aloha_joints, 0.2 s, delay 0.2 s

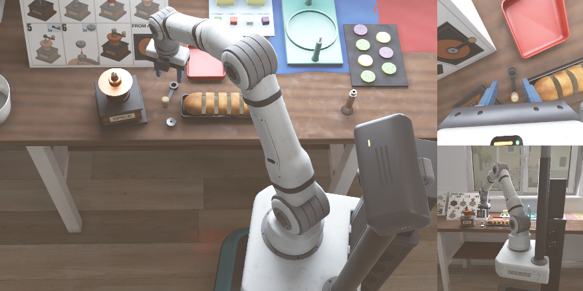R joints 43 30 96 0 55 -124, 464 -380 69, 0 0 -100, -99 17 0, 53. Torso joints 355. Base. Camera 185 652 1533, 6 -49 -87, -99 -16 2
[0.754, 0.516, 1.669, 0.000, 0.955, -2.157, 0.48, 0.355, 0.000, 0.000, 0.000]

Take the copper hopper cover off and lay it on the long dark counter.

[0.665, 0.456, 1.518, 0.000, 1.169, -2.070, 0.48, 0.355, 0.000, 0.000, 0.000]
